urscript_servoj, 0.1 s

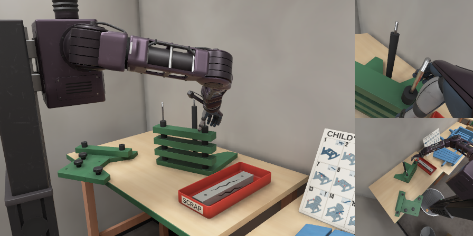R joints 79 20 -108 81 69 -24 52, 540 77 945, -17 34 -92, 86 50 2, 75, tips 12 -5 104, 18 82 106, 3 83 106, -11 83 102, -23 83 88. Torso joints 764. Base. Camera -93 -900 1290, 45 86 -26, 88 -47 -4
servoj([1.3805, 0.3540, -1.8907, 1.4197, 1.2064, -0.4179, 0.9004])
rq_move(19)
set_thumb([0.012, -0.005, 0.104])
set_index([0.018, 0.082, 0.106])
set_middle([0.003, 0.083, 0.106])
set_ring([-0.011, 0.083, 0.102])
set_little([-0.023, 0.083, 0.088])
set_torso([0.764])
set_base([0.000, 0.000, 0.0000])

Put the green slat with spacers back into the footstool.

servoj([1.4160, 0.3818, -1.8883, 1.4440, 1.2669, -0.4310, 0.8564])
set_thumb([0.012, -0.004, 0.104])
set_index([0.018, 0.083, 0.106])
set_ring([-0.011, 0.082, 0.102])
set_little([-0.023, 0.083, 0.089])
